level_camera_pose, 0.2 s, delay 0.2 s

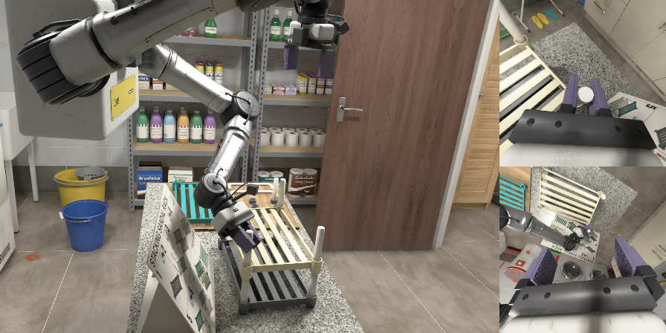R 148 132 1086, 1 100 2, 69 1 -72, 94. L 42 554 968, 66 57 -50, -61 0 -80, 18. Base. Camera 1567, 2 34 94, 100 -7 0
R537533521501600502569501428094 L511638492566557450439500420018 B500500500

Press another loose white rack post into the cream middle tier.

L511638492566557450439500420034
